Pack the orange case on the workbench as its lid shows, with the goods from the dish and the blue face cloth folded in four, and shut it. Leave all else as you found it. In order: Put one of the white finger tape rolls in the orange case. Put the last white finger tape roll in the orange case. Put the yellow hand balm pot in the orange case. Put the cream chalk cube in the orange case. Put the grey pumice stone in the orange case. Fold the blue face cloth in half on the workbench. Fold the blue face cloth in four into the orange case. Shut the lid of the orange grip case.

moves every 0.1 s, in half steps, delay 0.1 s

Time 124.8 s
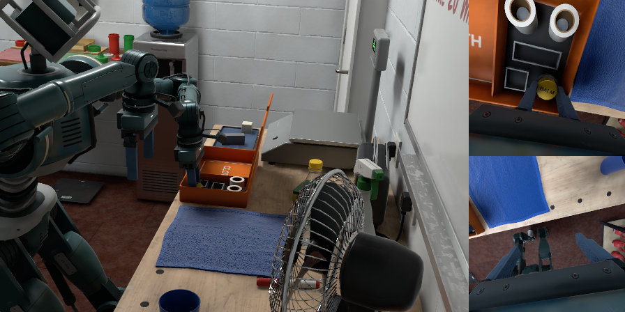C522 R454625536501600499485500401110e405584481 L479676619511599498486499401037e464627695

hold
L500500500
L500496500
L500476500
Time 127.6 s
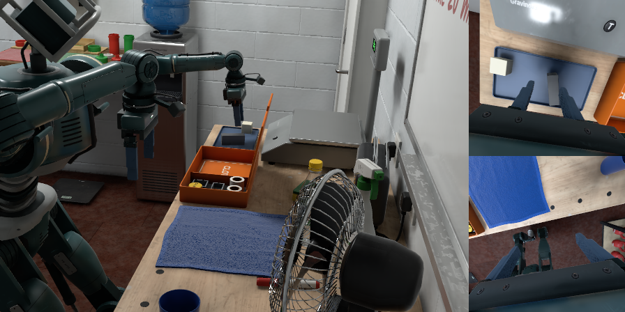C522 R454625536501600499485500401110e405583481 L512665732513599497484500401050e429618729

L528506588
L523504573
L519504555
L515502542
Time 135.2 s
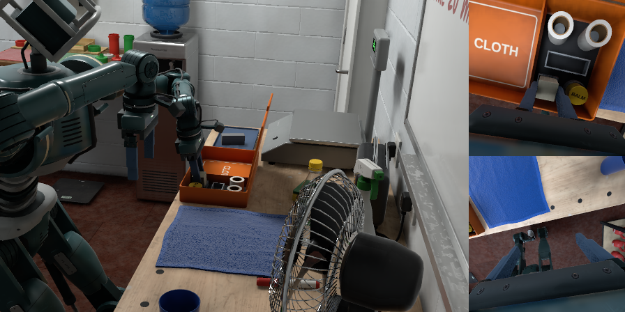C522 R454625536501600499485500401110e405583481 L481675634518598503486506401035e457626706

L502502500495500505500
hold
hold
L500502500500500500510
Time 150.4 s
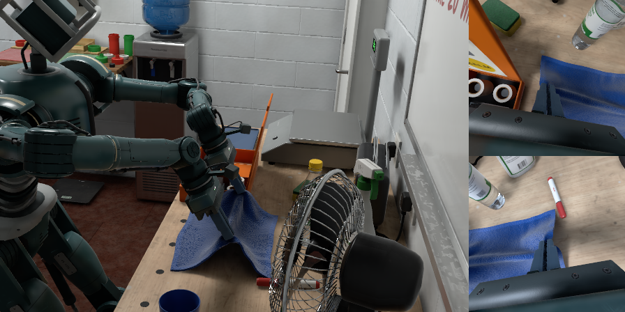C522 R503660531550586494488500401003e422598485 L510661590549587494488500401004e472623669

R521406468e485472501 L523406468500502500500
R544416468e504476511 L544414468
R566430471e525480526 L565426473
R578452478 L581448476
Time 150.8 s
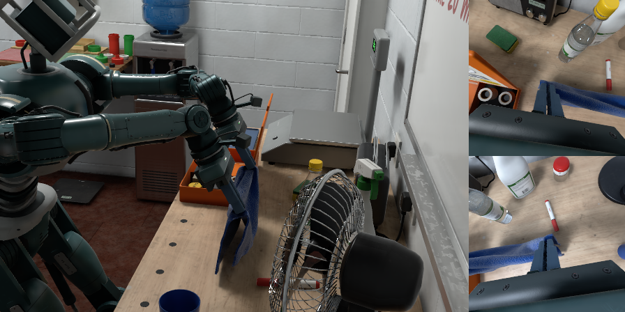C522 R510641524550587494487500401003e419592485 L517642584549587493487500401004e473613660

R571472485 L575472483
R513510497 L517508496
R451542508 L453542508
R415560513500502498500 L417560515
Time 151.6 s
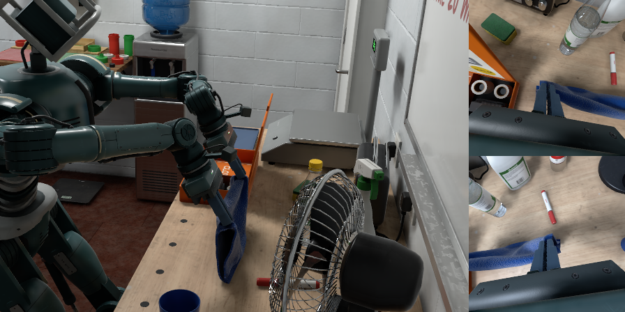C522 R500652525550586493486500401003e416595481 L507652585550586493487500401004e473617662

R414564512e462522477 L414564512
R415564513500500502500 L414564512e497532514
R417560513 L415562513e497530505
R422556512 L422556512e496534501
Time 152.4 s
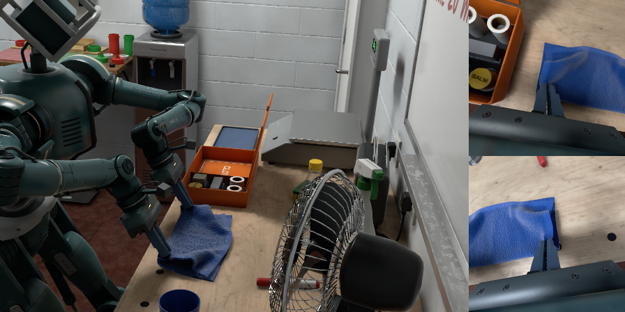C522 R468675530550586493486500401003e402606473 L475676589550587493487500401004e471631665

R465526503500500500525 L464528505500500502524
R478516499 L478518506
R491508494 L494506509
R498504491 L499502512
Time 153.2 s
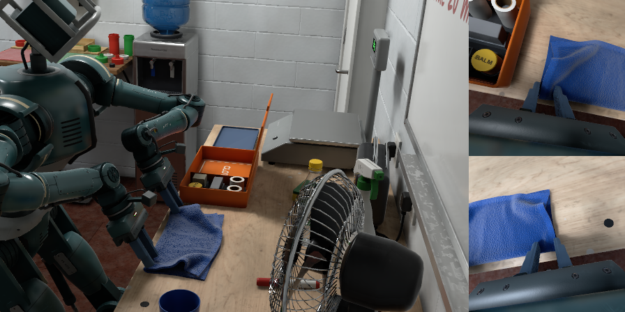C522 R461678528550586493486500401028e395611470 L469678593549587493487500401028e471635666

R501422484501500504500 L514446464503500513500e511444468
R495420468503500507500 L518466443504500521500e506464452
R487424456502500511500 L520488427504500529508
R484426450501500513500 L522498419505500534500
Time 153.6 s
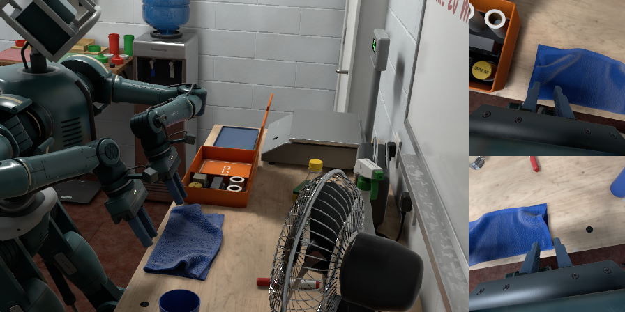C522 R461662523546588494486500401028e388609469 L472669583538592495487500401028e472625660

R484424450501500513500 L522500417505500534500
R482426449501502513500 L520502418503500533500
R483432453499502512500 L519500422503500531500
R488448463500500510500 L515500440503500525500
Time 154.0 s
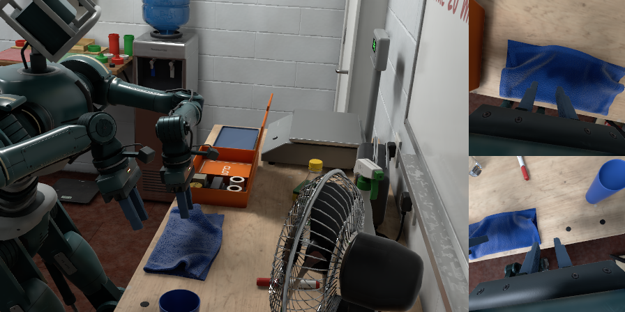C522 R457646513538592495486501401028e379610469 L476669566514599498487500401036e471625644

R493464474501500506500 L511500457501500516500
R497480487 L507500479
hold
R500500500 L502500500
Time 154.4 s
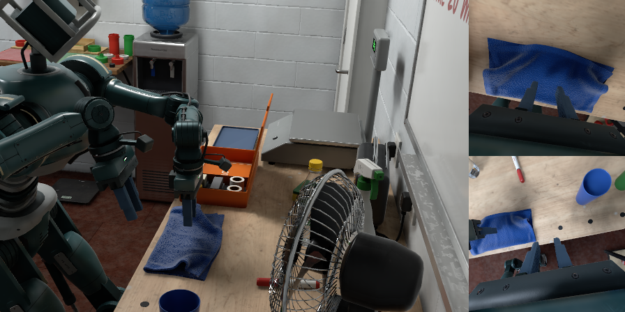C522 R455639508534594495486500401028e378610469 L478669558503600499487500401036e468625633

R500502500 L502500500500500500500
hold
hold
hold
L500522498
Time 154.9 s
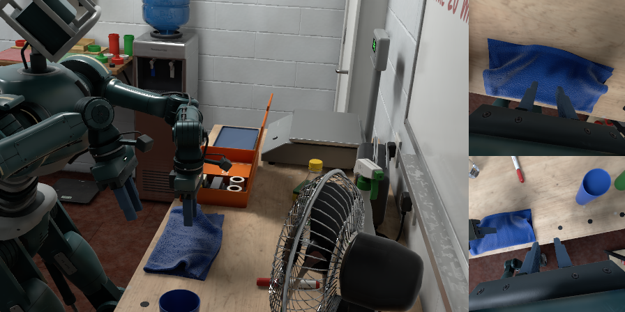C522 R455639508535594495486500401028e378610469 L478669558503600499487500401036e468625633

L501544494
L502554492
L500552492500500498500
L499544496
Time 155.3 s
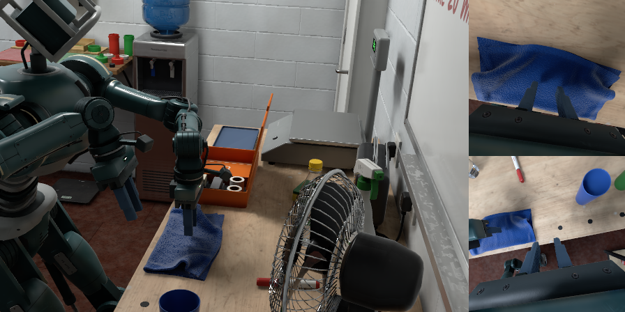C522 R455639508534594495486500401028e378610469 L479676557503600499487500401036e467629632

L500534498
L502518500
R500500500500500502500 L500512502500500500490
hold
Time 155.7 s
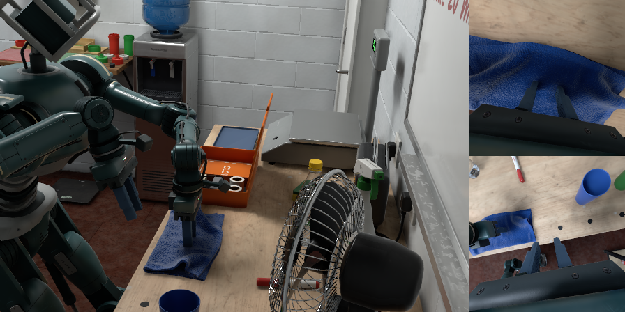C522 R455639508535594495486500401028e378610469 L479682557504600499487500401036e466632631

L498512502500500502490
L498512502502500500490e500500502
L498512502502500500490e500498500
L496512501502500500491
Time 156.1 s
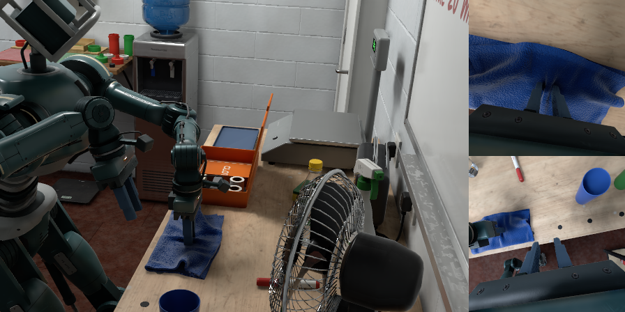C522 R455639508534594495485500401028e378610469 L478682557504600499487500401018e466632632

L496510501500500502492
L495510503500500502494
L495510503502498502495
L495510503502498500495
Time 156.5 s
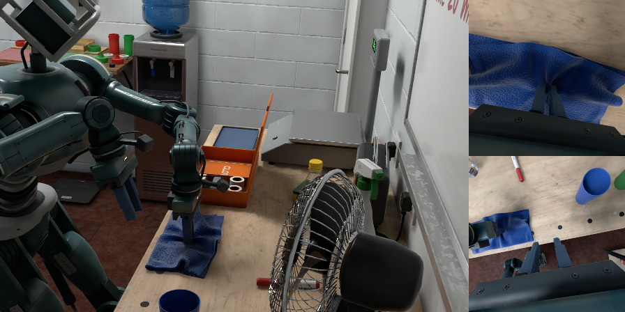C522 R455639508534594495486500401028e378610469 L478682557504600499487499401009e466631632

hold
hold
hold
hold
L501488504
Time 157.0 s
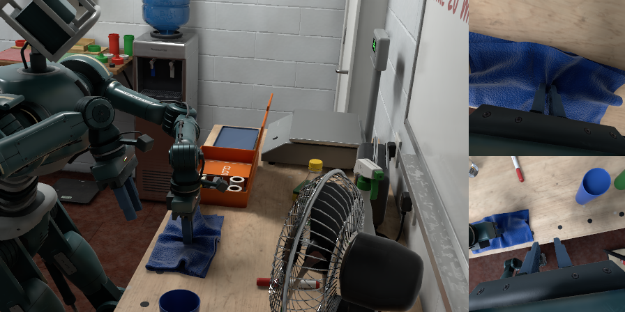C522 R455639508534594495486500401028e378610469 L478682557505600499488500401008e466631632

L503460505500502500500
L507426506
R500500500 L507402506500502498500
L510392508501502496500
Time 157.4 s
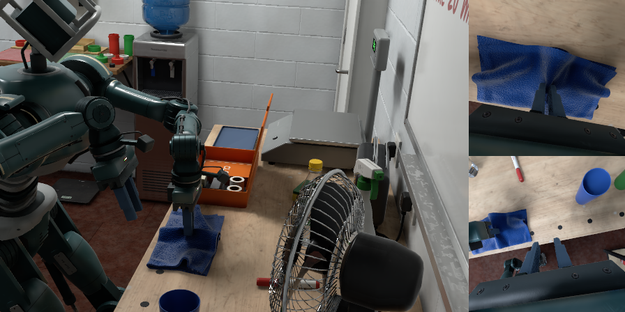C522 R455639508534594495486500401028e378610469 L478674558505600499487500401008e467628632

Re498500500 L511392515e506424510
L514396530500500498500e509414526
L517402545e508414541
L520414560e506422557
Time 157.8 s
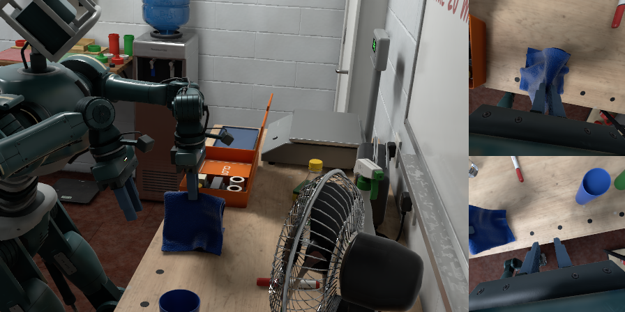C522 R455639508534594495486500401028e378610469 L481651561507600499486500401008e469612635

L521422572500500500500e505430564
L521434582e502442576
L520448588e499454582
L519470592e500476586
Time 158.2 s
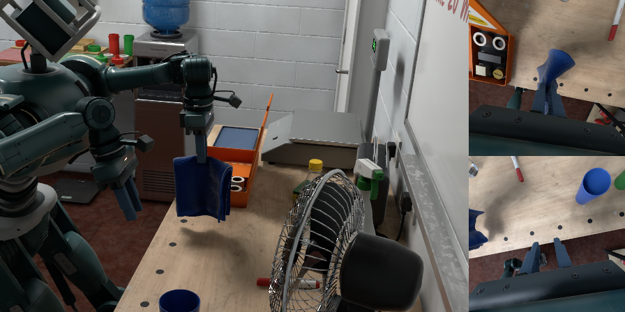C522 R455639508534594495486500401028e378610469 L485635576507600499485500401008e470598649

L516488596e499494590
L516500598e492490594
L514506597e486492593
L512510597e485508589
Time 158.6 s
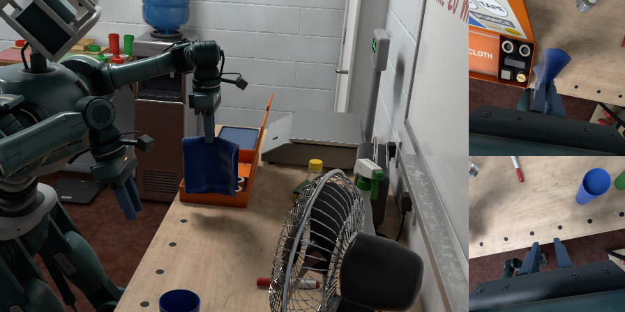C522 R455639508534594495486500401028e378610469 L489631596507600499485500401008e469594668

L514516597e482518586
L514522597e478522583
L514528595e475524580
L513532593500500502500e471528578
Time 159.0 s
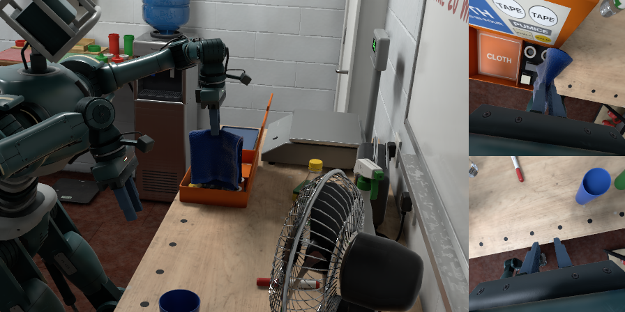C522 R455639508534594495486500401028e378610469 L492634617507600499485500401008e465597687

L513536591498500502500e465530576
L513536591496500501500e459530575
L514538589494500501500
L512542586491500502500
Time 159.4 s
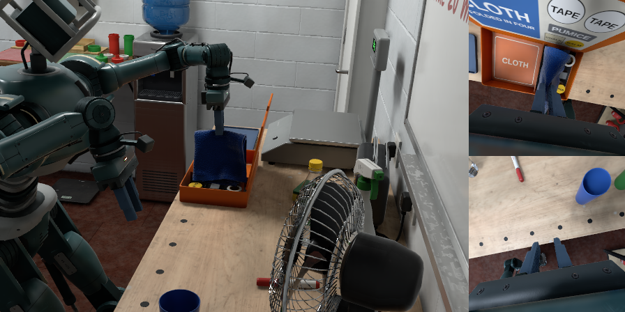C522 R455639508534594495486500401028e378610469 L495641636507600497485498401008e458603704

L511546584489500502500
L511550580489500502500
L512552578487500501500
L512558576487500501500
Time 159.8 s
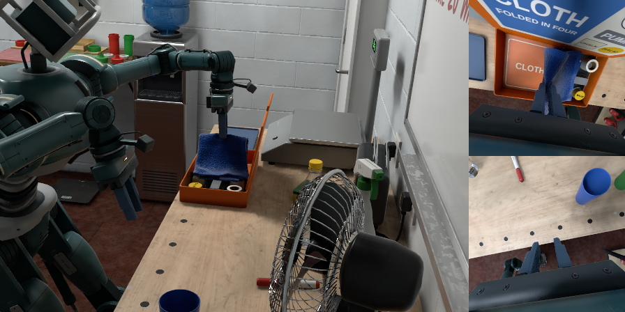C522 R455639508534594495486500401028e378610469 L497651654505599489485490402008e447610717

L511562574489500502500
L508562565489500502500
L508558557492500500500
L507552544
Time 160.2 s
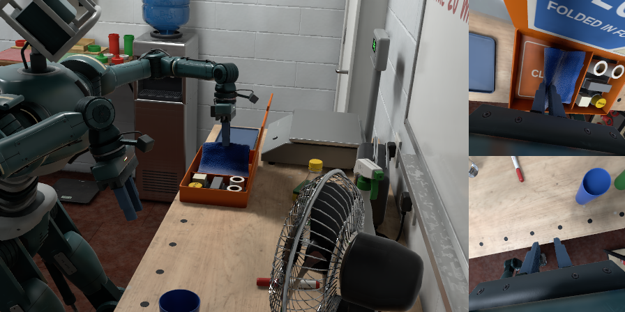C522 R455639508534594495486500401028e378610469 L499664670504598481485482403008e437616725

L504546529498500500500
L504540521
L503536517500500500514
L500520508502500500500
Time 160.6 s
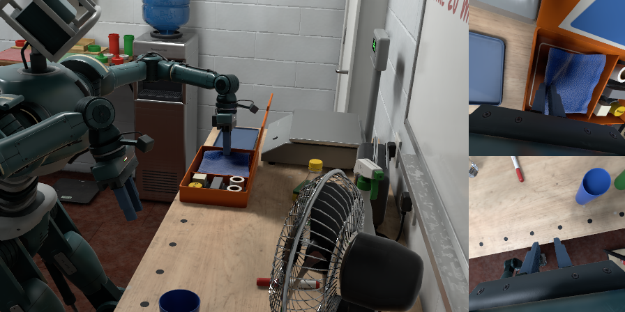C522 R455639508534594495486500401028e378610469 L501673677504598479485479403008e433619727

L500506498504500499500
L499500494504500499500
L499494494504500499500
L499474496506498499500
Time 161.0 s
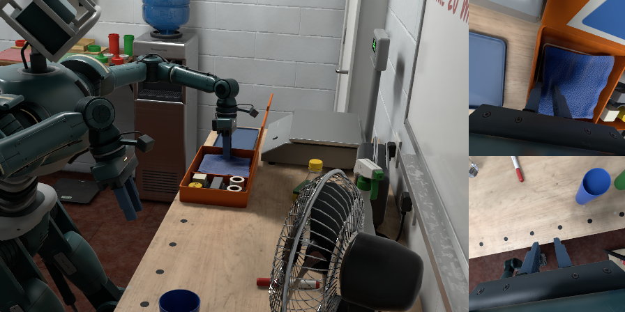C522 R455639508534594495486500401028e378610469 L501677678505598481485481403022e434619727

L501452496508500500500
L504426491511500498500
L510408480511500494500
L516402465508500491500e534468477
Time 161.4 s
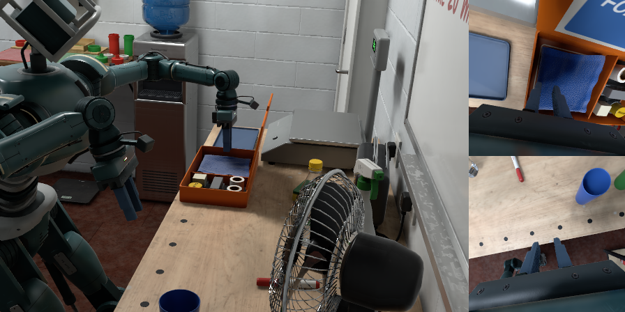C522 R455639508534594495486500401028e378610469 L501670677505599485485486402022e435617726

L523406452506500491540
L526412446504498491540
L527412442504498489540
L527410442504500489540
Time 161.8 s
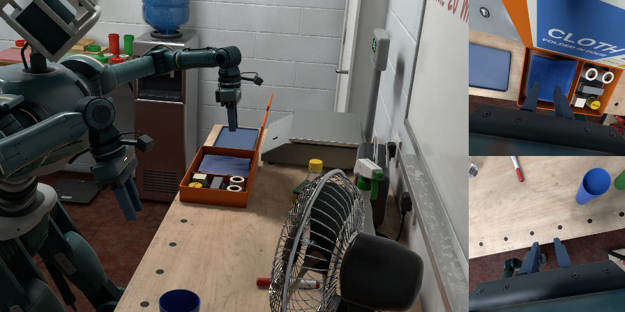C522 R455639508534594495486500401028e378610469 L505647667512599491485493401032e443611720

L526410444504500489535
L528412445503500488500e540452447
L533414444503500488500e534450446
L545424444504498491500
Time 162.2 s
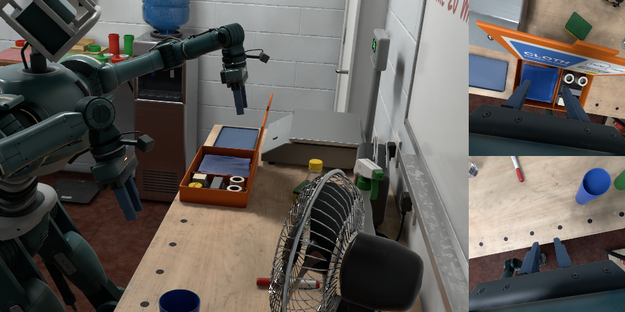C522 R455639508534594495486500401028e378610469 L511628655520598494485497401068e453602710

L556438447504498493500
L556460457
L547480473
L527494489
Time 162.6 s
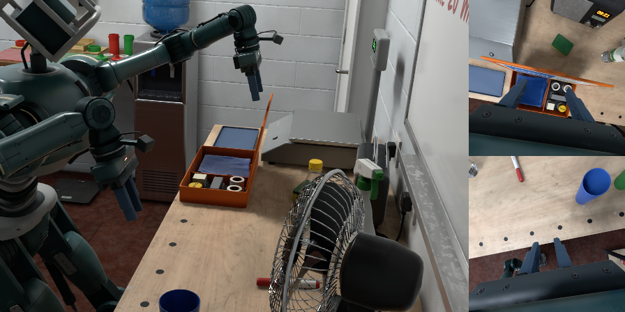C522 R455639508534594495485500401028e378610469 L521615644525597497486500401076e460594695

hold
L500500500
L500500500
hold
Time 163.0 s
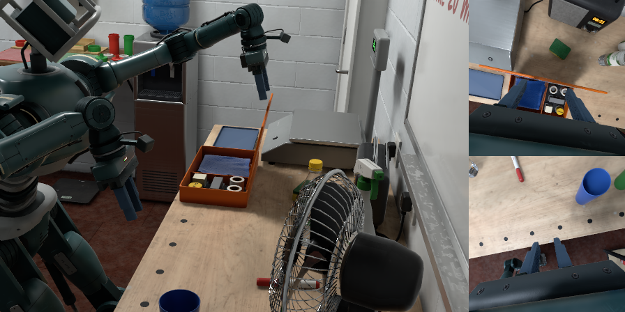C522 R455639508534594495486500401028e378610469 L525614643525597496486500401076e462593692

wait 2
L504518499
L511536496500502498500
L513542497
L511534498
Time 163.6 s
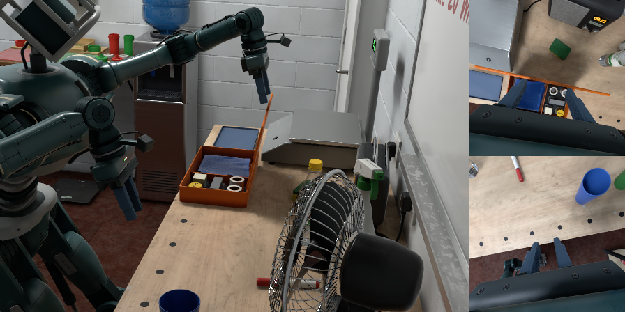C522 R455639508534594495486500401028e378610469 L526617642526597496485500401076e462595692

L504520501
L502508500
hold
L500500500500500500479
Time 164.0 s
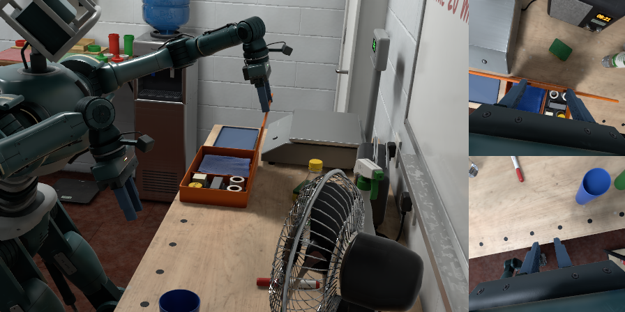C522 R455639508534594495486500401028e378610469 L527622642526596496485500401076e463598693

hold
hold
hold
hold
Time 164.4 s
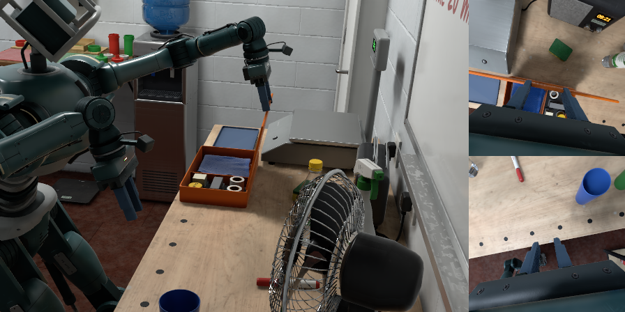C522 R455639508534594495486500401028e378610469 L527622642526596496485500401060e463598693

hold
L496500499500500500495
L477498503
L454498506e483496531
L428500509
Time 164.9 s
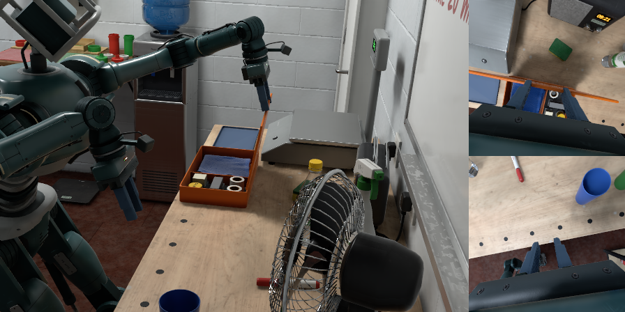C522 R455639508534594495486500401028e378610469 L525622642526596496485500401060e462598694

L410506511
L401518514
L401528514
L405540512
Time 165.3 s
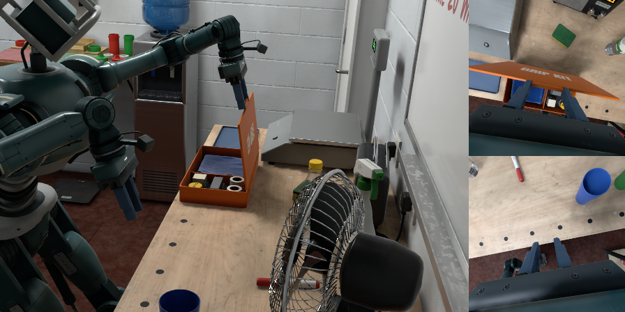C522 R455639508534594495486500401028e378610469 L508623645527596496485500401060e455599706

L410550511e459518548
L415560513
L422568510
L430576510
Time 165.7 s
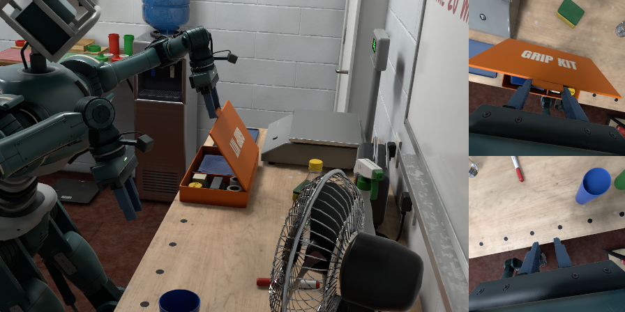C522 R455639508534594495486500401028e378610469 L489632648527596496486500401060e446604716

L439584507
L449590508
L458592505502502502500
L471584504
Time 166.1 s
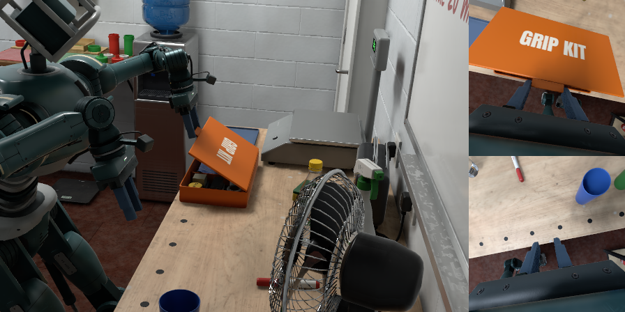C522 R455639508534594495486500401028e378610469 L475649650527596496486500401060e439611723

L481574502
L490560500
L494544501500502502510
L498524500500502500508
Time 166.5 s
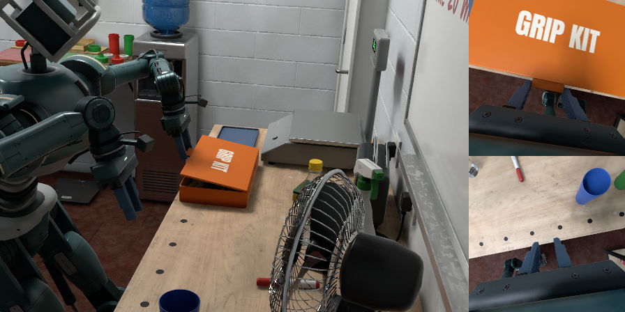C522 R455639508534594495486500401028e378610469 L470665651526596496486500401060e436616726

hold
hold
L500496500500500502500
L502484500e504488499
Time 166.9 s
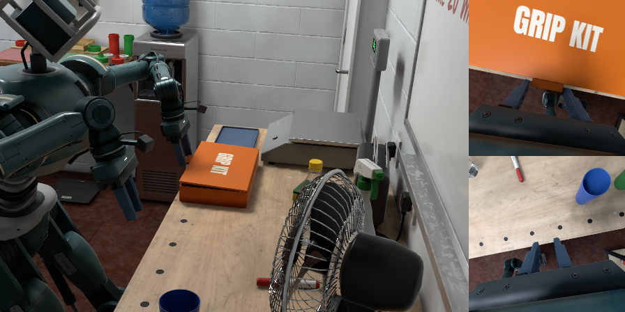C522 R455639508534594495486500401028e378610469 L470668651526596496485500401068e436617726

Re498496502 L508472500501500504500e509482496
L523480497503500515500
L538494494503500523500
L538506494503500523500
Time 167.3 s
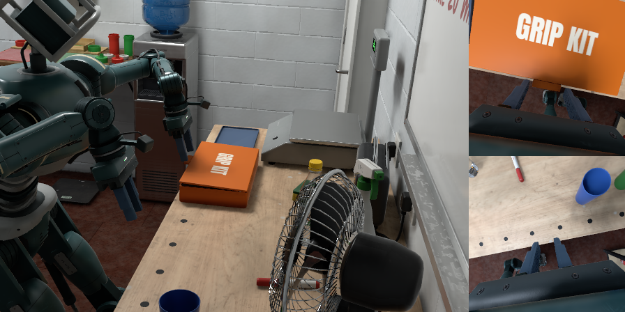C522 R455639508534594495486500401028e378609469 L471665651524597497485500401068e438615724

L525514497503500517500
L511518498
L504520501
L500520500
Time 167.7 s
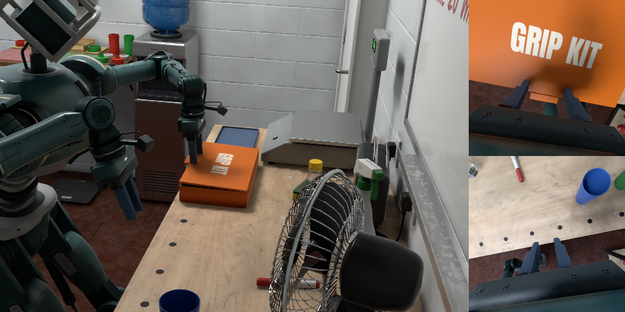C522 R455639508534594495485500401028e378609469 L478667650509600499485500401068e444615720

L500522500
L502528500
L502528500
L502526500
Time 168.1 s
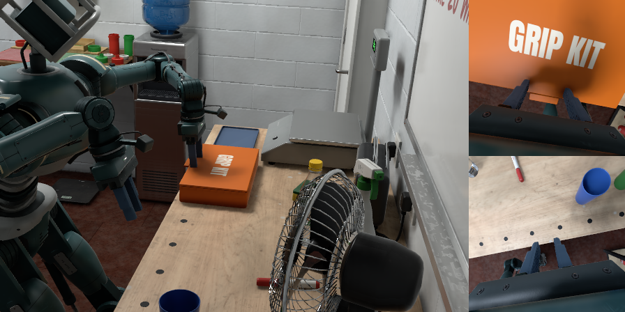C522 R455639508534594495486500401028e378609469 L478669650509600498485500401068e444616720

L502522500
L502508500
L502490500
L499470504
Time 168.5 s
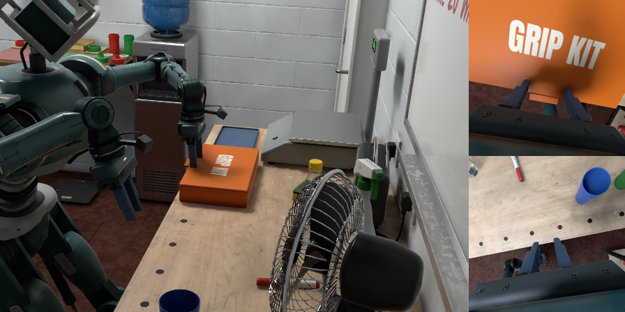C522 R455639508534594495486500401028e378609469 L478669650509600498485500401068e444616720

L496450509
L491436523499500494500
L487426534500500492500
L483420541500500492500
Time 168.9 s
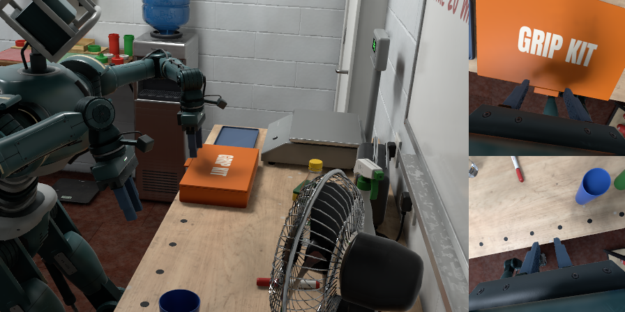C522 R455639508534594495485500401028e378609469 L477660652510599498485500401068e442614722

L483422541500500492500
L487438534499500494500
L491456525499500496500
L497478512
